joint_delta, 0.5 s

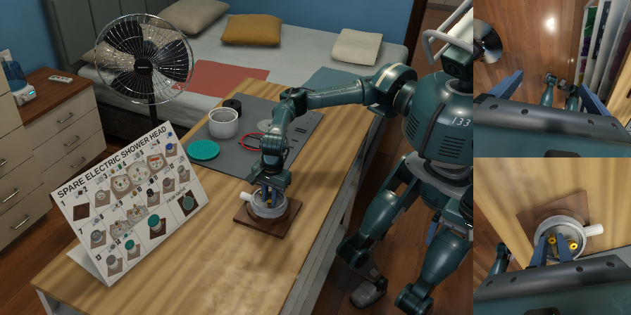R joints 80 36 -74 78 -101 98 19, 550 -225 887, 0 -1 -100, 36 -93 1, 20. L joints 135 52 -123 102 -64 90 -125, 436 276 1037, 0 0 -100, 22 -98 0, 110. Torso joints 326. Base. Camera 1212 490 1802, -47 -63 -61, -80 60 0

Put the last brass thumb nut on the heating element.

R535508511512523538429500
